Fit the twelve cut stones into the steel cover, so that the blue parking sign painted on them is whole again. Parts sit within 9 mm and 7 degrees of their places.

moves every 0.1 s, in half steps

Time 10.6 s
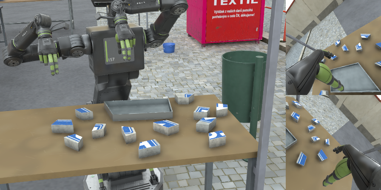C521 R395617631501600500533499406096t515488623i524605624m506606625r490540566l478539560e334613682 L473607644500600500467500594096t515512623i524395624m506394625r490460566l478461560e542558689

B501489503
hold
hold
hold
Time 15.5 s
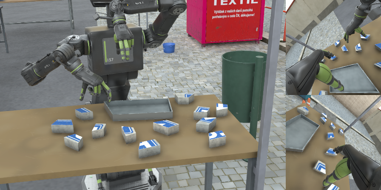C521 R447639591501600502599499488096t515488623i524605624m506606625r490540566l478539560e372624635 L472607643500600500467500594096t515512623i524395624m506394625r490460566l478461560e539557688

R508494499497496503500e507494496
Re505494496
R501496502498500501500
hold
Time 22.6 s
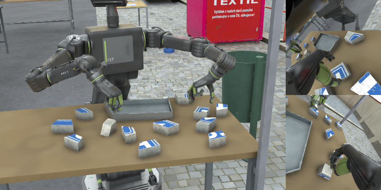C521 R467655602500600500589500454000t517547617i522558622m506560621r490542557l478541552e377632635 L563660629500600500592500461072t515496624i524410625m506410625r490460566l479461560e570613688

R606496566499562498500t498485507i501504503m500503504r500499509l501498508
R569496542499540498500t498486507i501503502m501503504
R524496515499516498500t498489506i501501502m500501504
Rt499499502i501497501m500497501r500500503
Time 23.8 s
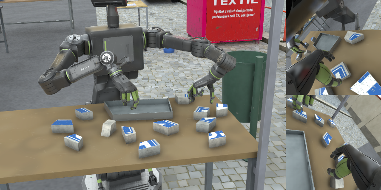C521 R479655610500600500574500432044t515516625i525576626m506575626r490540566l479539559e389634631 L564660629500600500592500461072t515496624i524410625m506410625r490460566l479461560e570613688

R438498466500474500500
R425498458502468499500
R424498456502468499500
R432498462500470500500
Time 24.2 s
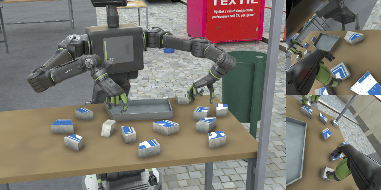C521 R465655601500600500586500449056t515511624i523582625m506582626r490540566l479539559e376632635 L563660629500600500592500461072t515496624i524410625m506410625r490460566l479461560e570613688

R451498474500478500500
R472498486500486500500
R490504495
R497514499
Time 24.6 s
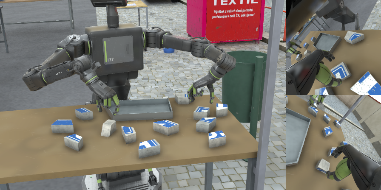C521 R458656597500600500592500460056t515511624i523582625m506582626r490540566l479539559e371632638 L563660629500600500592500461072t515496624i524410625m506410625r490460566l479461560e570613688

R500516500
R501512502
R501506502
hold
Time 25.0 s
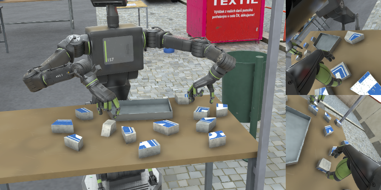C521 R458659596500600500592500460056t515511624i523582625m506582626r490540566l479539559e371633638 L563660629500600500592500461072t515496624i524410625m506410625r490460566l479461560e570613688

hold
R499502503
R499508503
R499518503
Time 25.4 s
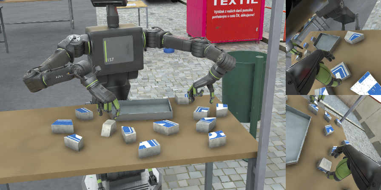C521 R458660596500600500592500460056t515511624i523582625m506582626r490540566l479539559e371633638 L563660629500600500592500461072t515496624i524410625m506410625r490460566l479461560e570613688

R501526502
R499530503
R499530504
R499528503
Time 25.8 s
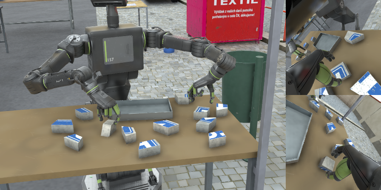C521 R458667597500600500591500460056t515511624i523582625m506582626r490540566l479539559e370636640 L563660629500600500592500461072t515496624i524410625m506410625r490460566l479461560e570613688

R501522502t500506500i500495500m500495500
R501512502
R499506503t500506500i500495500m500495500
Rt500504500i500495500m500494500
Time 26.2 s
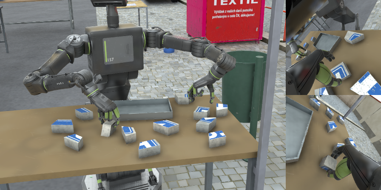C521 R458670597500600500591500460045t515517624i523577625m506577626r490540566l479539559e370637640 L563660629500600500592500461072t515496624i524410625m506410625r490460566l479461560e570613688

Rt500504500i500495500m500494500
Ri500495500m500494500
Rt500504500i500495500m500497500
Rt500499500i500495500m500500499
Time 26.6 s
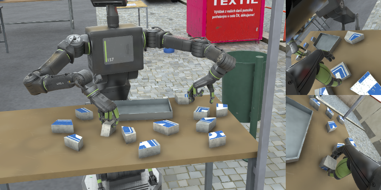C521 R458670597500600500591500460038t515519624i524572625m506572626r490540566l479539559e370637640 L563660629500600500592500461072t515496624i524410625m506410625r490460566l479461560e570613688

Rt500501500i500499500m500498499
Rt501513498i500495499m500493498r500500499l500500499
Rt502526493i499490497m499488496r500500497l500500497
R501496502t503532490i498486496m499485495
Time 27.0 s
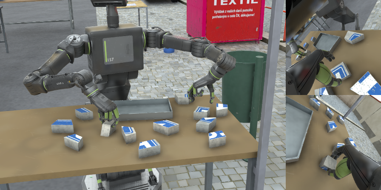C521 R458670597500600500591500460035t515521624i524571625m506571625r490540564l479539558e370637640 L563660629500600500592500461072t515496624i524410625m506410625r490460566l479461560e570613688

R501490502r500500497
R501480502t502530491i498484496m500483495r500500497l501501497
R501462502
R499446503m500483494r500500497
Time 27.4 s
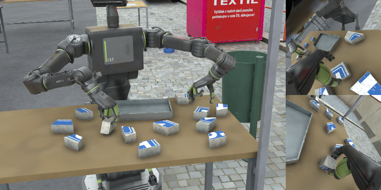C521 R458665597500600500591500460034t515521624i523570625m507570626r490540561l479540555e370636640 L563660629500600500592500461072t515496624i524410625m506410625r490460566l479461560e570613688

R501436502t502531490r500500497l500500498
R501436502
R501442502i499485496r500501497l500500498
R498452501501500504500
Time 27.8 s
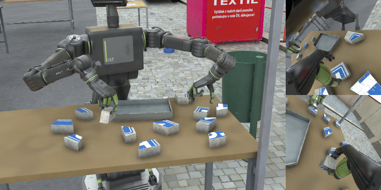C521 R458653597500600500592500460034t515521624i524570625m507570626r491541558l479540552e372631637 L563660629500600500592500461072t515496624i524410625m506410625r490460566l479461560e570613688

R498470501503504509500
R497486499508508518500r499501499l500501499
R494496496514512529500
R492496494519516538500
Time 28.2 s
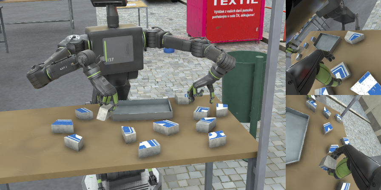C521 R457651596484598509587519455034t515521624i524570625m507570626r490542556l479541551e378627633 L563660629500600500592500461072t515496624i524410625m506410625r490460566l479461560e570613688

R492496494523518543500r500502499l500501499e566460470
R492498494525520544500
R489498493527520544500
R487500494529520543500e574452482
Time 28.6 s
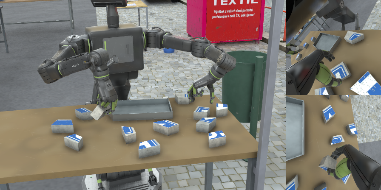C521 R454651595456584532568554451034t515521624i524570625m507570626r490543556l478542550e393619627 L563660629500600500592500461072t515496624i524410625m506410625r490460566l479461560e570613688

R487500494529518541500e571444487
R487500494527518537500e573448490
R488500496525514530500e566464497 Le496502493
R491500497518510521500e552476499 Le496500495
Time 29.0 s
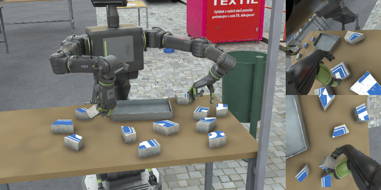C521 R451651595442562553546578458034t515521624i524570625m507570626r490543556l478542550e407609625 L564660629500600500592500461072t515496624i524410625m506410625r490460566l479461560e570613688

R494510500508506512500e532488500 Le496496495
R496526501e515496499
R496544501
R496558501e504520499
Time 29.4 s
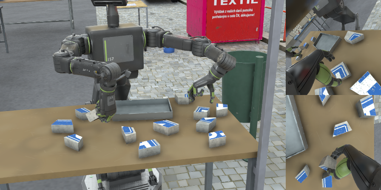C521 R451658595441559555543581459034t515521624i524570625m507570626r490543556l478542550e410608625 L564660629500600500592500461072t515496624i524410625m506410625r490460566l479461560e570612688

R496564501e506528500
R499554503500500500500e509528501
R499536503e509522501
R499518503e507512502
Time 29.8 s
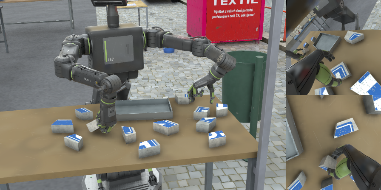C521 R451669594441559556542581459034t515521624i524570625m507570626r490543556l478542550e410614626 L563660629500600500592500461072t515496624i524410625m506410625r490460566l479461560e570612688

R499504503e508502499
hold
hold
R499496503
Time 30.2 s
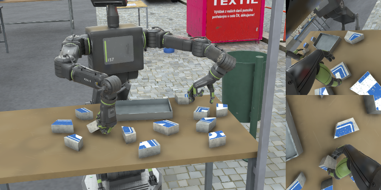C521 R451670595441559555542581459034t515521624i524570625m507570626r490543556l478542550e410614626 L564660629500600500592500461072t515496624i524410625m506410625r490460566l479461560e570613688

hold
hold
hold
R497496503
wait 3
R499500503
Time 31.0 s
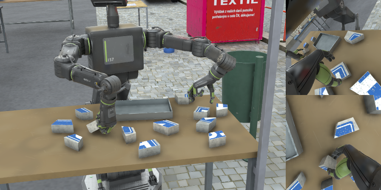C521 R450670595441559555542581459034t515521624i524570625m507570626r490543556l478542550e410614626 L563660629500600500592500461072t515496624i524410625m506410625r490460566l479461560e570613688

R499502503
R499504503
R499504503
R497504503
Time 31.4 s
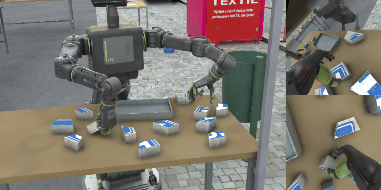C521 R451671595441559555542581459034t515521624i524570625m507570626r490543556l478542550e410614626 L563660629500600500592500461072t515496624i524410625m506410625r490460566l479461560e570613688

R497504503
R499504503
R499502503
R499496503
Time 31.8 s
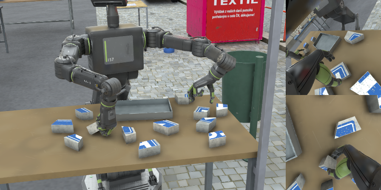C521 R450672595441559555542581459034t515521624i524570625m507570625r490543556l478542550e410615626 L563660629500600500592500461072t515496624i524410625m506410625r490460566l479461560e570613688

Rt503531490m499483493
hold
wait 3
R499498503t503527492i498487496m499485494
Rt501511498i499495499m499494498
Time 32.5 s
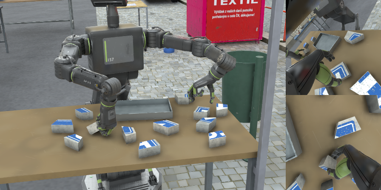C521 R450672595441559555542581459034t516521624i524570625m507570625r490543556l478542550e410615626 L563660629500600500592500461072t515496624i524410625m506410625r490460566l479461560e570613688

Rt500499500i500501500m500501500
Rt500497500i500503500m500503500
Rt500496500i500505500m501505500
Rt500494500i500508500m500508500r500498504l500499503
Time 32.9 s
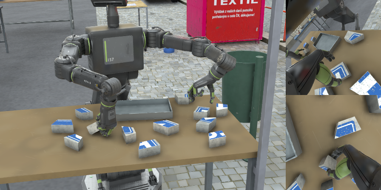C521 R450672595441559555542581459040t516518624i524573625m507573626r490543556l478542550e410615626 L564660629500600500592500461072t515496624i524410625m506410625r490460566l479461560e570613688

Rt499496500i500506500m500506500r500499503
Rt499498500i500503500m499503500r500498507l501498506
Rt499501500r500499504l500499503
Rt500501500i500499500r500500504
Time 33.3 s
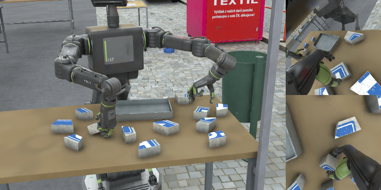C521 R451672595441559555542581459049t515514624i524579625m506579626r490541562l478540556e410615626 L564660629500600500592500461072t515496624i524410625m506410625r490460566l479461560e570613688

Rr500500502l500500502
Rr500500502
Rt500497500i500503500m500504499r500500502
R500496500t500496500i500504500m500505499r500500502l500500502
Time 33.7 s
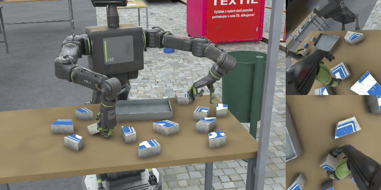C521 R451672595441559555542581459050t515514624i524580625m506579625r490541565l478540558e410615626 L563660629500600500592500461072t515496624i524410625m506410625r490460566l479461560e570613688

R501494497r500499501
R508490493m500505500r500499501
R513484487l501500501
R516480486m500501501
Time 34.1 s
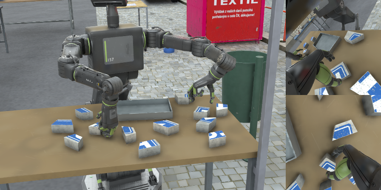C521 R453669592441559556542581459057t515511624i524583625m506584625r490540566l478540559e414614626 L563660629500600500592500461072t515496624i524410625m506410625r490460566l479461560e570613688

R518478484m500498501
R518476484
R516476486m500498500
R509480490
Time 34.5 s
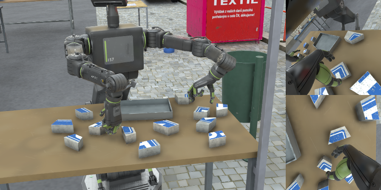C521 R457665589441559556542581459056t515511624i524583625m506582626r490540566l479540560e424612627 L564660629500600500592500461072t515496624i524410625m506410625r490460566l479461560e570613688

R501484497
R497474503
R497462503
R497460503
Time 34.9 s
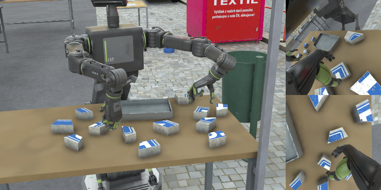C521 R457659588441559555542581459056t515511624i524583625m506582625r490540566l479540560e426609628 L563660629500600500592500461072t515496624i524410625m506410625r490460566l479461560e570613688

R497468505499500498500
R494480506496500495500
R489490510490500489500
R484496514483500480500
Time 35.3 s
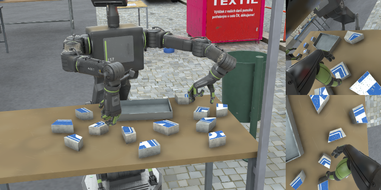C521 R456656589445565552547576455056t515511624i524583625m506582625r490540566l479540560e418607626 L564660629500600500592500461072t515496624i524410625m506410625r490460566l479461560e570613688

R479496520477500474500e388498493
R476496523471500470500e380498502
R475496525466500463500e368502517
R472498530463500458500e364516529
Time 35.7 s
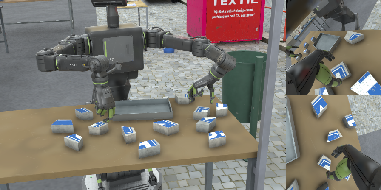C521 R452656592463587534562550440056t515511624i524583625m506582625r490540566l479540560e391607627 L563660629500600500592500461072t515496624i524410625m506410625r490460566l479461560e570613688

R471496533460500456500e363522544
R471494533459498455500
R473500532465498459500
R479496526470498468500
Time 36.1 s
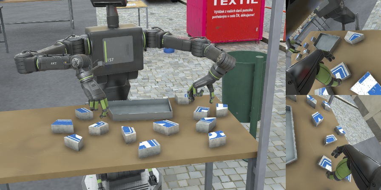C521 R447656597493600507572510431056t515511624i524583625m506582625r490540566l479540560e364612638 L563660629500600500592500461072t515496624i524410625m506410625r490460566l479461560e570613688

R489498516480500479500
R495498510492500490500
R499498504499500496500
hold
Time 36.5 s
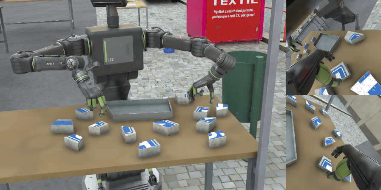C521 R446656598500600500572500431056t515511624i524583625m506582625r490540566l479540560e357613644 L563660629500600500592500461072t515496624i524410625m506410625r490460566l479461560e570613688

hold
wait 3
R501498502
R503498501
hold
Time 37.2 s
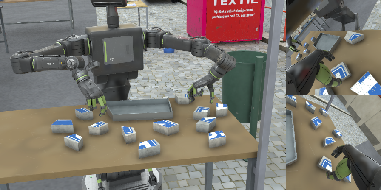C521 R446656598500600500572500431056t515511624i524583625m506582625r490540566l479540560e357613643 L563660629500600500592500461072t515496624i524410625m506410625r490460566l479461560e570613688

hold
hold
R501504497t500498500i500502500m500502500 L500498500
R504512494 L501498497
R506518492 L501498497
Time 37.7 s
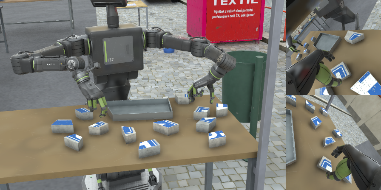C521 R447657598500600500572500431059t515510624i524584625m506583625r490540566l479540560e358614643 L563660629500600500592500461072t515496624i524410625m506410625r490460566l479461560e569613687

R506518492 L501500497
R505512496
L501498502
hold
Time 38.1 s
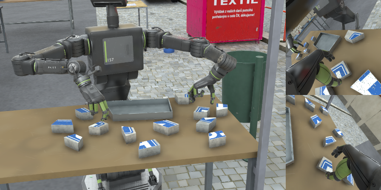C521 R448660596500600501572501431060t515509624i524585625m506584625r490540566l479540560e359615642 L564660628500600500592500461072t515496624i524410625m506410625r490460566l479461560e568613686

hold
R498504501
R500512500497498499500
R501526502
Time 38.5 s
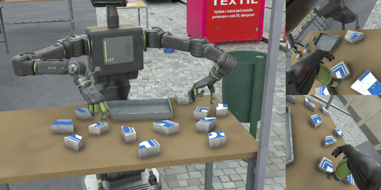C521 R448661596500600500573500431060t515509624i524585625m506584625r490540566l479540560e359616642 L564660628500600500592500461072t515496624i524410625m506410625r490460566l479461560e568613686

R501538502
R501540502
R499534503t500506500i500494500m500494500 L499498503
R499520503t500512500i500488500m500488500
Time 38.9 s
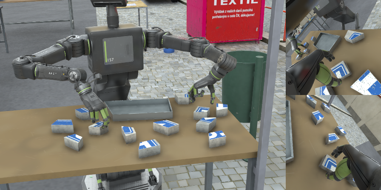C521 R448670596500600500573499431058t515510624i524584625m506583625r490540566l479540560e359619643 L564660628500600500592500461072t515496624i524410625m506410625r490460566l479461560e568613686

R499508503t500512500i500488500m500488500
R501500502t500511500i500490500m500493500
Rt500505499i499499500m500499499l500500499
Rt501516496i499495498m500494497r500500497l500500498
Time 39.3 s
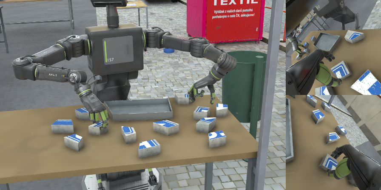C521 R448671596500600499573499431042t515517625i524574626m506575626r490540566l479540559e359619643 L564660628500600500592500461072t515496624i524410625m506410625r490460566l479461560e568613686

Rt503527493i498490498m499489496l500500497
Ri499488497r500500497
Rt502528493i499485497m499484496r500500497l501500498
Ri499484497r500500497l501501498
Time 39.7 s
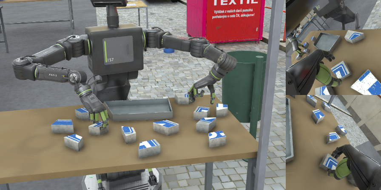C521 R448671596500600499573499431040t515519624i523575625m506575625r490540562l479540557e359619643 L564660628500600500592500461072t515496624i524410625m506410625r490460566l479461560e568613686

Rr500500497l501501498
Rt502528492r500500497l500500498
R501490502i499486497l500500498
R504478505t502529492m500486496r500501497l500500498
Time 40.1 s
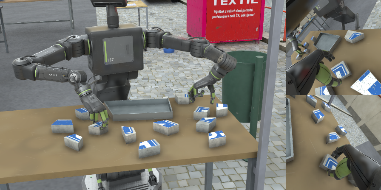C521 R448671596500600500573500431040t515519624i524574625m506574625r491540559l479540554e359619643 L564660628500600500592500461072t515496624i524410625m506410625r490460566l479461560e568613686

R518454511500506500500
R536438520500512500500l500501498e525478479
R565432535498518501500e551478464
R588440549498526501500r499501499e578480451
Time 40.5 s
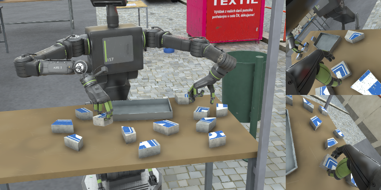C521 R455660600500600500567500426040t515519624i524574625m506574625r491541557l479541552e364616638 L564660628500600500592500461072t515496624i524410625m506410625r490460566l479461560e568612686

R603462556500530500500e602486445
R608484559500532500500e624494448
R612490557498534501500r500502499e635498455
R611496560498534501500e647500468
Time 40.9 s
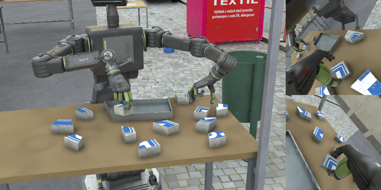C521 R478655612500600500548500412040t515519624i524574625m506574626r490542556l478541551e389614628 L564660628500600500592500461072t515496624i524410625m506410625r490460566l479461560e568612686

R609496561499534498500e655498484
R611494560499534498500e651498498
R608500559499532498500e655500516
R606502559499532498500e647486529
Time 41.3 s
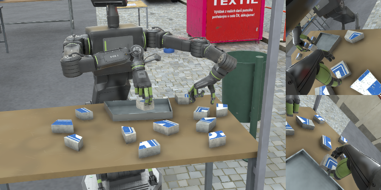C521 R502656625500600500524500403040t515519624i524574625m506574626r490543556l478541551e422613627 L564660628500600500592500461072t515496624i524410625m506410625r490460566l479461560e568613686

R591504552497528499500e626476536
R571504542497522499500e599478537
R542502526499514498500e559480526 Le495498497
R521500512e530482515
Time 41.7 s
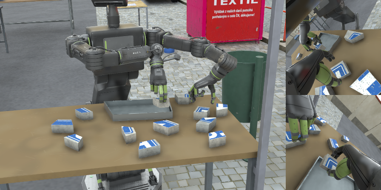C521 R519657634500600499507499400040t515519624i524574625m506574626r490543556l478541551e443609634 L564660628500600500592500461072t515496624i524410625m506410625r490460566l479461560e568612686

R503500503502502499500e513492506
Re505496503
hold
R499496503
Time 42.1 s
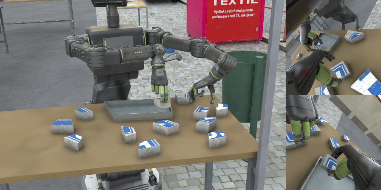C521 R519658634500600500506500400040t515519624i524574625m506574626r490543556l478541551e444607635 L564660628500600500592500461072t515496624i524410625m506410625r490460566l479461560e568613686

R499496503
R499498504 L497504503
R498502507 L497514503
R498510507 L497528503
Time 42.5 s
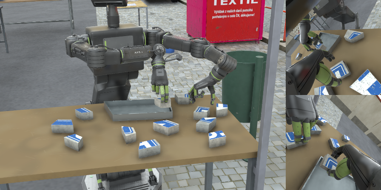C521 R520658635500600500507500400040t515519624i524574625m506574626r490543556l478541551e445607635 L564662628500600500592500461072t515496624i524410625m506410625r490460566l479461560e568614686

R500516506501502502500 L497536503
R500522506496502501500 L495538504
R499526504492500501500 L497534503t500494500i500506500m500506500
R499528503491500499500 L496520501t500488500i500512500m500512500
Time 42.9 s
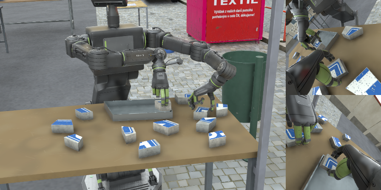C521 R520663636499600497506497400040t515519624i524574625m506574626r490543556l478541551e446610636 L564670628500600500592500461070t515496624i524411625m506411625r490460566l479461560e568618686

R499526503489500499500 L496508501t500488500i500512500m500512500
R499520504491500499500 Lt500490500i500510500m500510500
R499514504493498498500e506522504 Lt500494500i500501500m500501500r500500499
R499508503e501524502 Lt501482498i499506499m500505498r500500497l500500498
